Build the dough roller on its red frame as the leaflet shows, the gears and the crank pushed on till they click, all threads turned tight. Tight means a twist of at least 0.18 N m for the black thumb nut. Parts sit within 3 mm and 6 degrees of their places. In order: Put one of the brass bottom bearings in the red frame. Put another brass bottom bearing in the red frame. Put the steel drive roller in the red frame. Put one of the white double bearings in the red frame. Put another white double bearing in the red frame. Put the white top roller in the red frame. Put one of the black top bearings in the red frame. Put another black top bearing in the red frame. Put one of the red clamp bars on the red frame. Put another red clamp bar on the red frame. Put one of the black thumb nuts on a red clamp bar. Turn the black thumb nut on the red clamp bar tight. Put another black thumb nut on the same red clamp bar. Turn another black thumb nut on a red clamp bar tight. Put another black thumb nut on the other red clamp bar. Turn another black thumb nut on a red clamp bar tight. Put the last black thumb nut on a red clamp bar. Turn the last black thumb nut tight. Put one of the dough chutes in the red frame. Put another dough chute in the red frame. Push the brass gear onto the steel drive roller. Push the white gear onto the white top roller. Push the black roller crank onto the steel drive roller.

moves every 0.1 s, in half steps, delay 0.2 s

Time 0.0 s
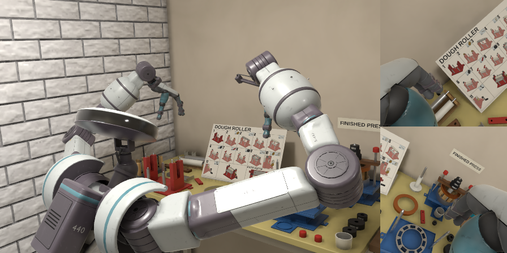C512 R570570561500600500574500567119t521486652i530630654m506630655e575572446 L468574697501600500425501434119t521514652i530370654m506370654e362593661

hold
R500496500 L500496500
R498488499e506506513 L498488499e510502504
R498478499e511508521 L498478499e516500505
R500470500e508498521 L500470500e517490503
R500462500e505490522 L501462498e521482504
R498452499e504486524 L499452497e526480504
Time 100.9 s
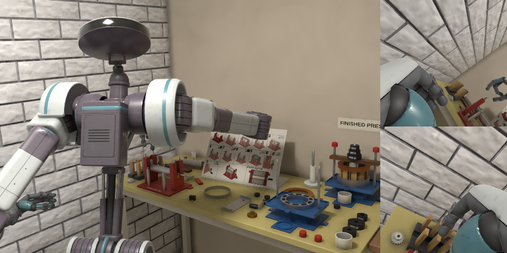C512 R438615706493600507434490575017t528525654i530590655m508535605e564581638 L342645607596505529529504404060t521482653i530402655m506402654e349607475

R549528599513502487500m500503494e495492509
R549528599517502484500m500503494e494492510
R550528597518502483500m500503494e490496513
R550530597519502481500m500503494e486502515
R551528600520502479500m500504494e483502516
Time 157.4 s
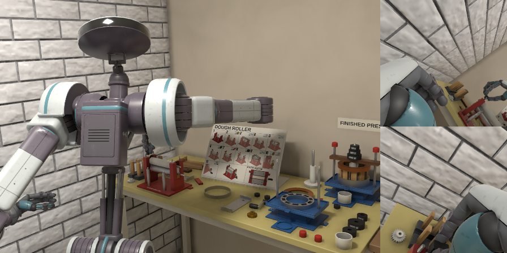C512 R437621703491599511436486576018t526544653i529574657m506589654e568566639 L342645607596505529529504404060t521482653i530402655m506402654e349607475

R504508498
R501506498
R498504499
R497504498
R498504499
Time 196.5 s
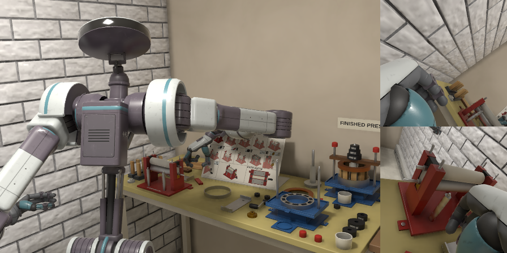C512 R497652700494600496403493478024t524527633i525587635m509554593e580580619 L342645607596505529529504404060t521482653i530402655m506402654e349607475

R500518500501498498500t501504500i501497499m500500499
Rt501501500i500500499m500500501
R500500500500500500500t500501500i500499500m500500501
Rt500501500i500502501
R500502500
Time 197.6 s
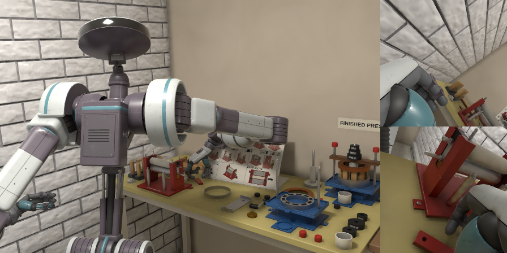C512 R497663700495600498404495473020t524530633i525586635m509554593e578584619 L342645607596505529529504404060t521482653i530402655m506402654e349607475

hold
hold
hold
R500502500
R500504500
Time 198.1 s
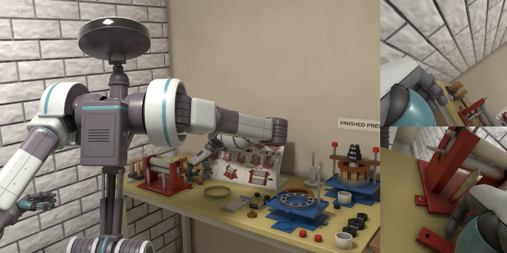C512 R497665700496600498404495473020t524530633i525586635m509554593e578585619 L342645607596505529529504404060t521482653i530402655m506402654e349607475

R500506500
R502506501e502496501
R502506501e502494501
R500506500500502500500
R500506500
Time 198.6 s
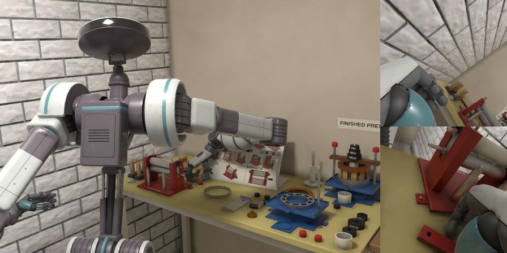C512 R497666700496600498404495473020t524530633i525586635m509554593e578585619 L342645607596505529529504404060t521482653i530402655m506402655e349607475

R500500500500500500500 L500500500
hold
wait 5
Rt500504500i500496500
Rt500505500i500495500
hold
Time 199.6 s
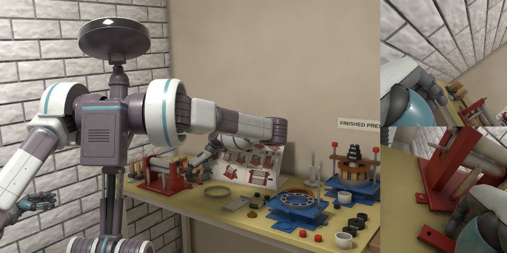C512 R497667700496600499404495474019t524530633i525586635m509554593e578585619 L342645607596505529529504404060t521482653i530402655m506402654e349607475

Ri501495500
Ri501495500
Rt500501500i501495500
Rt500502500i499500500
Rt500503500
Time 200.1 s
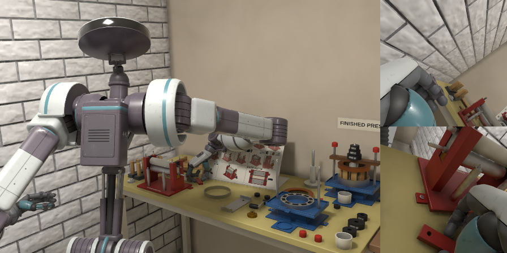C512 R497667700496600499404495474010t524536633i527578635m509554593e578585619 L342645607596505529529504404060t521482653i530402655m506402655e349607475

Rt500501499i500498499m500500499
R500502500t500503498i501494498m500500496
Rt501506497i502491496
R500502500i501493497m500500496
R500504500t501507498i501493498m500500496
Rm500500496
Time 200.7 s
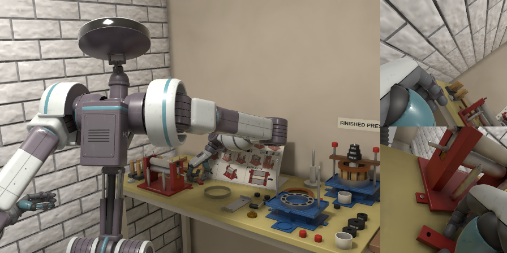C512 R497667700496600499404495474007t524537632i527576634m509554589e578585619 L342645607596505529529504404060t521482653i530402655m506402654e349607475

Rm500500496
Ri501493497m500500496
hold
Rm500500496
hold
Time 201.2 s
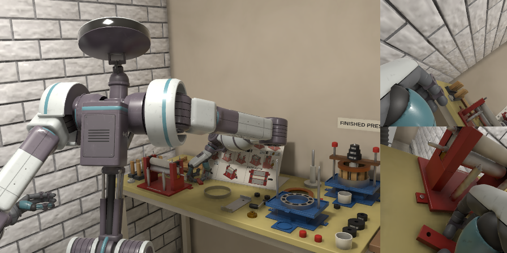C512 R497667700496600499404495474007t524537632i527576635m509554583e578585619 L342645607596505529529504404060t521482653i530402655m506402654e349607475

hold
R500482500m500501498
R500456500500502500500
R500416500500512500500
R498388499498522499500e527448479
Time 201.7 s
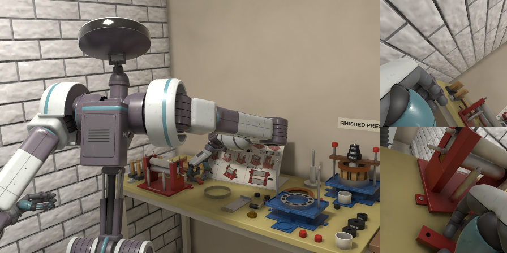C512 R497663700496600499403495475008t524537633i527576635m509555579e579584619 L342645607596505529529504404060t521482653i530402655m506402655e349607475

R494374499498530499500e531440477
R484376499497534501500e525446478
R464388501497538501500e517454487
R441392508497542501500e509454501
R413420507496544502500e497466517
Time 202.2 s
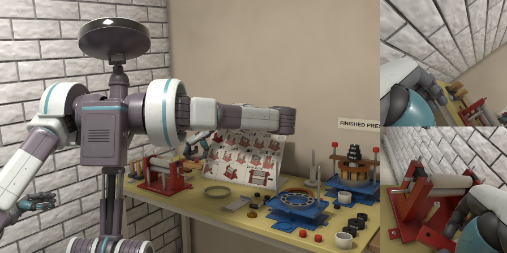C512 R493631700496600498400496503008t524537633i527576635m509556579e586569613 L342645607596505529529504404060t521482653i530402655m506402655e349607475

R394440507496546502500e484472533
R382466509497544501500e475478548
R376486510499542502500e466486559
R374498509498540503500e456492567
R375502507500536504500e446496572
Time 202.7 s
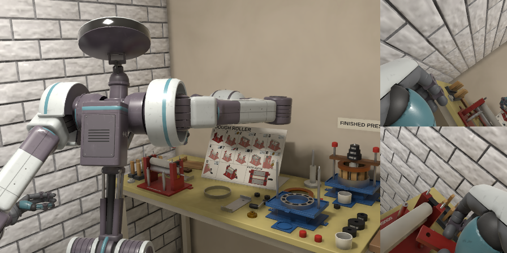C512 R465617702495600496410497543008t524537633i527576635m509556579e580562624 L342645607596505529529504404060t521482653i530402655m506402654e349607475

R384510508501528503500
R401520507502520501500
R439530504502512501500
R476532501
R497522501
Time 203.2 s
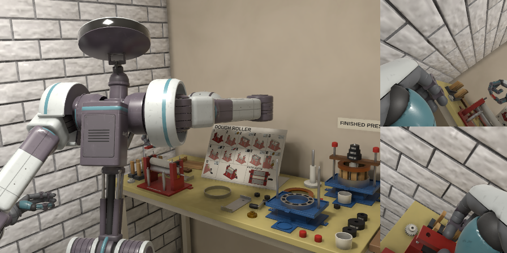C512 R437620704493600497422497563008t524537633i527576635m509556579e566564641 L342645607596505529529504404060t521482653i530402655m506402654e349607475

hold
Rt501508497i502492497
hold
hold
hold
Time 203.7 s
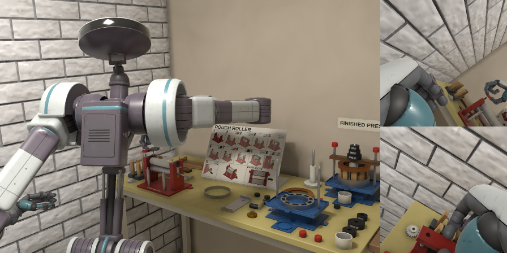C512 R437623704492600497422496563008t524537633i527575635m509556579e566566641 L342645607596505529529504404060t521482653i530402655m506402654e349607475

R502502501503504499500
R503504502506510499500
R503506502506512499500
R502508501506508499500e501500498
R500512500
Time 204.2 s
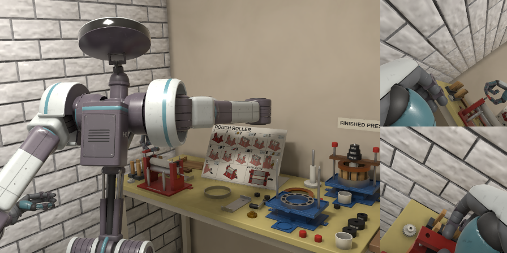C512 R437624705493600500426495567008t524537633i527575635m509556579e566567641 L342645607596505529529504404060t521482653i530402655m506402654e349607475

R500510500
R500510500
R500510500
R500512500
R500512500
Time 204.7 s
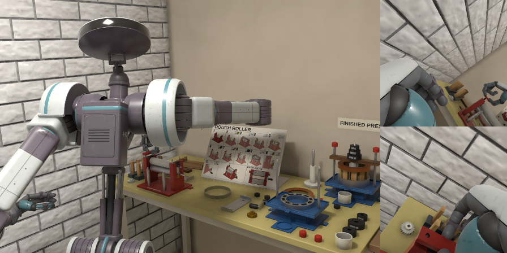C512 R437627705493600502427494568008t524537633i527575635m509556579e566568641 L342645607596505529529504404060t521482653i530402655m506402654e349607475

R500510500
R500510500
R500508500
hold
hold
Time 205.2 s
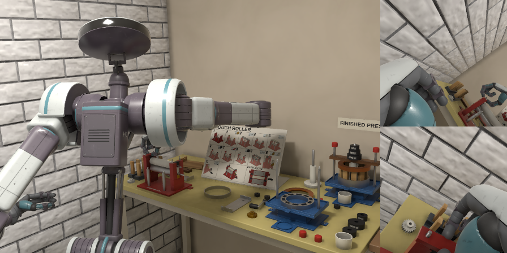C512 R437630705493600502427494568007t524538633i527575635m509556579e566570640 L342645607596505529529504404060t521482653i530402655m506402654e349607475

Rt501504499i500496498
Rt500500501i500499500
Rt500499500i500501500
hold
Rt500499500i500501500
Rt500498500i500501500
Rt500494501i500505500m500500501
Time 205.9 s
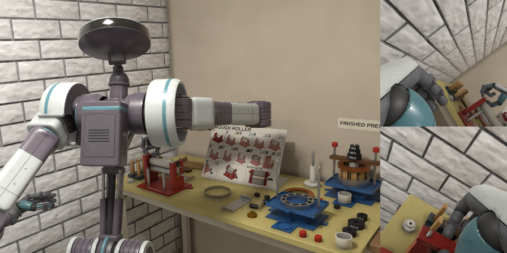C512 R437630705493600502427494568010t524536633i527577636m509556579e566570640 L342645607596505529529504404060t521482653i530402655m506402654e349607475

Rt500492500i498511499m500499506
Rt500495500i498508500m500498509
Rt500499500m500498509
Rt500502500m500500507
Rm500501505
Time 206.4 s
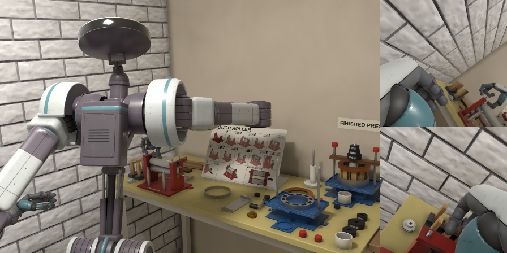C512 R437630705493600502427494568021t524529633i525587635m509553587e566570640 L342645607596505529529504404060t521482653i530402655m506402654e349607475

hold
hold
R500488500t500503500i500497500m500500501
R500474500t500504499i500495498m500500499
R500456500t500500501i500499500m500500501
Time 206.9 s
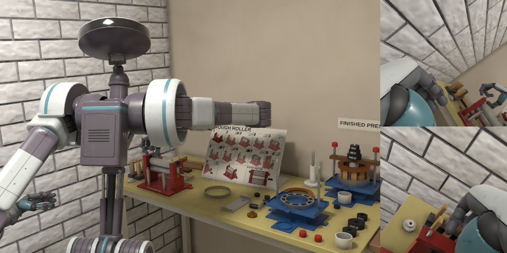C512 R437629705493600502427494568019t524531633i525586636m509554592e566569640 L342645607596505529529504404060t521482653i530402655m506402654e349607475

R500448500t500501500i500498500
R500456500t500506498i501493498m500500498e500470504
R500474500t500499500i500499500m499500500
R498488499t500498501i500502501m500500501
R500498500t500497501
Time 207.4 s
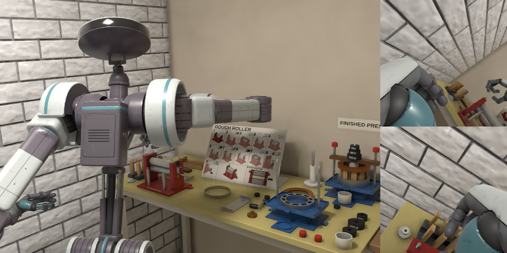C512 R437618705494600502427494568011t524536632i526579634m509554591e566563641 L342645607596505529529504404060t521482653i530402655m506402654e349607475

hold
hold
B500500499
B500500491
B500499475
B500499458
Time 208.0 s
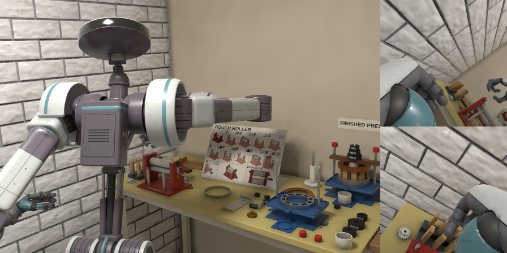C512 R439618705494600502428494569016t524533633i526583635m509554593e567563640 L343645608596505528528504404060t521482653i530402655m506402654e348607476

B501498445
B501498437
B500498434
B500498438
B501498447
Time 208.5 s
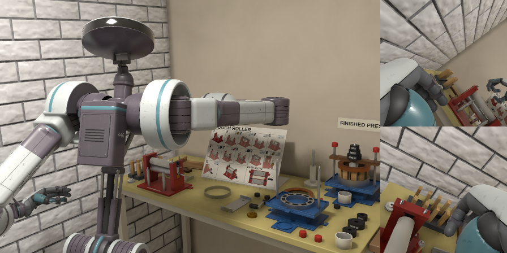C512 R470618699494600503443494582016t524533633i526583635m509554593e582563609 L356645624600505508507504400060t521482653i530402655m506402654e335607494

B501499461
B500500478
hold
hold
hold
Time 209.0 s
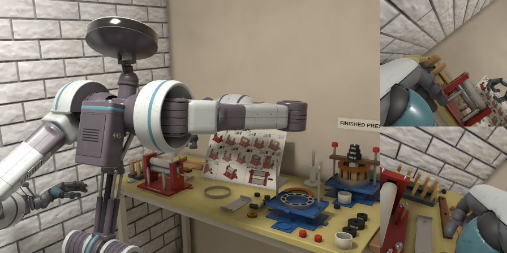C512 R488618693494600504454494589016t524533633i526583635m509554593e588563589 L366645633600505495495504400060t521482653i530402655m506402655e328607506

hold
hold
R518496490500498500500
R540492478500496500500
R572492460500494500500
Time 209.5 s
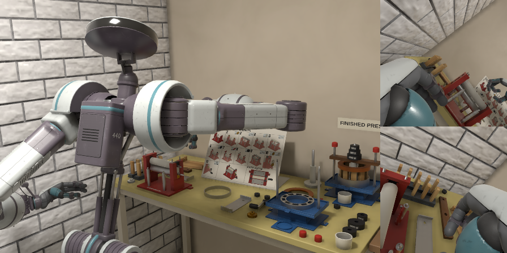C512 R489618692495600504453494588016t524533633i526583635m509554593e589563588 L365645633600505495495504400060t521482653i530402655m506402654e328607506

R598496445500492500500e537486398
R611500439500490500500e536484386
R612500437498488499500e528486386
R609502438497486501500e522490389
R608500440497486501500e515496392
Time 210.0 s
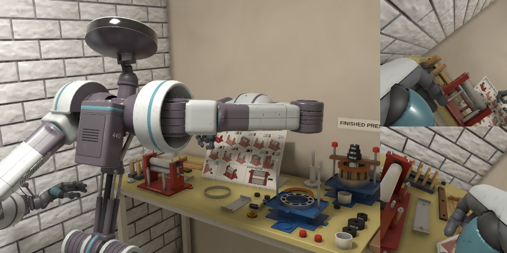C512 R514617678495600504446494584016t524533633i526583635m509554593e597560562 L366645632600505495495504400060t521482653i530402655m506402654e328607506

R611500439498484499500e509498398
R613498438498484499500e503494408
R612502437498484499500e499494417
R612502440498482499500e498494423
R612502440498482499500e495496436
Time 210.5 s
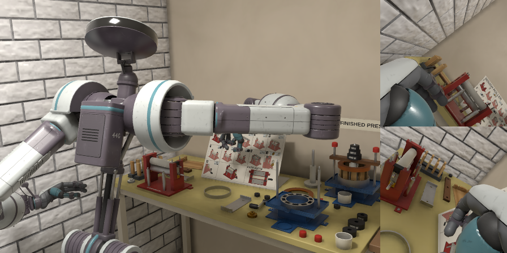C512 R544616662495600504435494575016t524533633i526583635m509554593e599558534 L365645632600505495495504400060t521482653i530402655m506402655e328607506

R611500439498482499500e494494445
R611500439498482499500
R612502437497482498500
R613504438497482498500
R611508439497482501500
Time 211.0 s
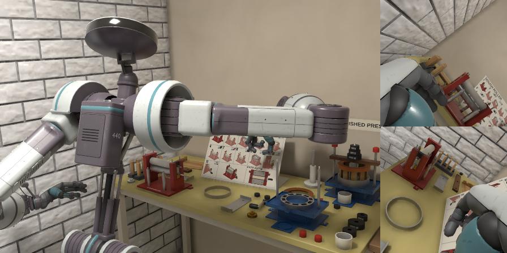C512 R574617645495600504423494563016t524533633i526583635m509554593e598557518 L365645633600505495495504400060t521482653i530402655m506402654e328607506

R611514439497482501500e496498483
R610518441498482499500e498496492
R609526443498482496500
R606540443497484498500
R599554446497486498500
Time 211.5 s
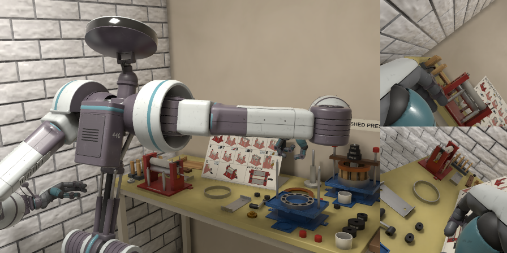C512 R604621629495600503413494549016t524533633i526583635m509554593e597557513 L365645632600505495495504400060t521482653i530402655m506402654e328607506

R589570452498486499500
R570592463498486499500e504520531
R549610474498488496500e506524536
R526612488498490496500
R508606495499492497500
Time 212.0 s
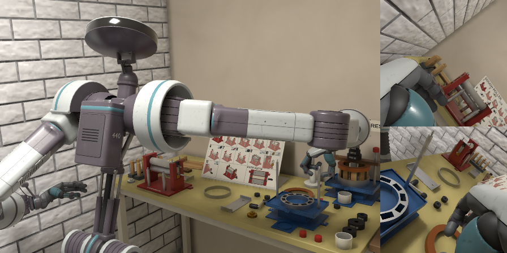C512 R625641617495600502408494538016t524533633i526583635m509554593e597563519 L366645632600505495495504400060t521482653i530402655m506402655e328607506

R500578500
R500548500499498497500
R500520500
R497508501
hold
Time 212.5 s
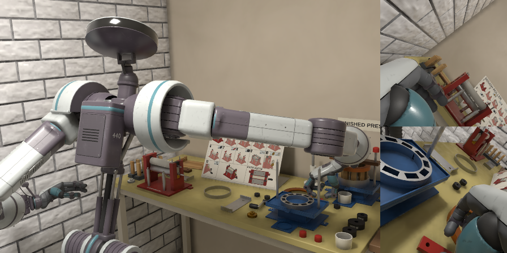C512 R626660616496600502406495535016t524533633i526583635m509554593e597569524 L366645633600505495495504400060t521482653i530402655m506402654e328607506

R500500500
hold
R501506498
R498514496
R498522496
R499524497500502500500
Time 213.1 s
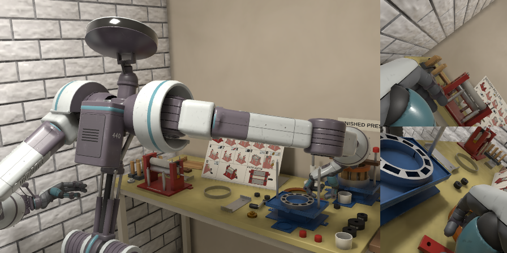C512 R626660616496600502406496535016t524533633i526583635m509554593e597570524 L365645633600505495495504400060t521482653i530402655m506402654e328607506

R498518499
R500510500
R500504500
hold
hold
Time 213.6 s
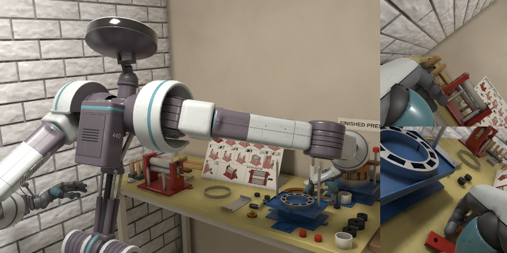C512 R626665616496600502407496535016t524533633i526583635m509554593e597571525 L365645633600505495495504400060t521482653i530402655m506402655e328607506

hold
R500502500
R500504500
R500506500
R500508500
R498508499499500502500e502496508
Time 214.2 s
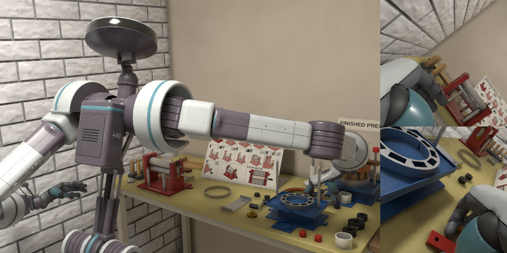C512 R626666615496600502407496535016t524533633i526583635m509554593e597572525 L365645633600505495495504400060t521482653i530402655m506402654e328607506

R498506499
R500500500
R500500500
hold
hold
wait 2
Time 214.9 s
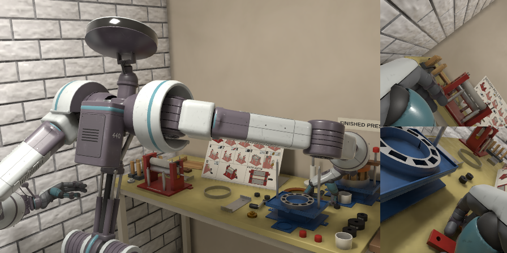C512 R626667615495600501407495535016t524533633i526583635m509554593e597571526 L365645633600505495495504400060t521482653i530402655m506402654e328607506

Rt500501500i500498500
Rt500505500i500495500
Ri500495500
Ri501495500
Rt500502500i501495500
Rt500498500i500499499
R500502500t500501499i500497498m500500497
Rt501505497i501494496m500499496
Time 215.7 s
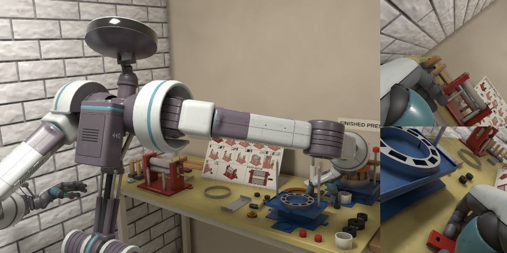C512 R626667615495600501407495535008t524537633i527577636m509554593e597571526 L365645633600505495495504400060t521482653i530402655m506402654e328607506

R500502500t501507497i501493497m500499496
R500502500t501508498i501492498m500500496
R500502500m500500496
Rm500500496
Ri501493497m500500496
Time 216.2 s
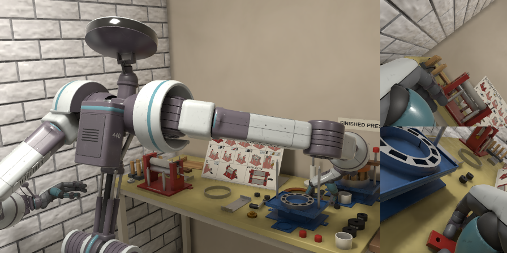C512 R626667615495600501407495535007t524537632i527575635m509554588e597571526 L365645633600505495495504400060t521482653i530402655m506402654e328607506

Rt501508497m500500496
hold
Rm500500497
hold
R500502500m500501498
